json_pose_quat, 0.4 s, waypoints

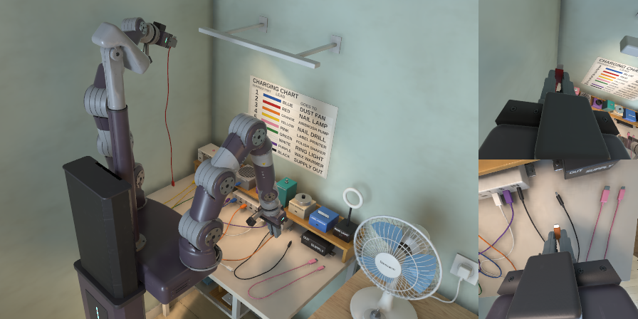R 404 -208 100, 28 -2 -96, -2 -100 1, 11. L 377 318 675, 87 28 -42, 26 -96 -11, 15. Base. Camera -642 -956 1154, 64 57 -51, 69 -73 4
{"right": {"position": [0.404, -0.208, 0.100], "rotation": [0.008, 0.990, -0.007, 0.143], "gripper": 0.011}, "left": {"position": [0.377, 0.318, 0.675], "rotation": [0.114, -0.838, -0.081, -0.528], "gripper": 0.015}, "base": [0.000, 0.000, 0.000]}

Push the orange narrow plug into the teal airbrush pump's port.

{"right": {"position": [0.524, -0.137, 0.133], "rotation": [0.001, 0.990, -0.006, 0.144], "gripper": 0.000}, "left": {"position": [0.379, 0.318, 0.675], "rotation": [0.113, -0.838, -0.081, -0.528], "gripper": 0.000}}
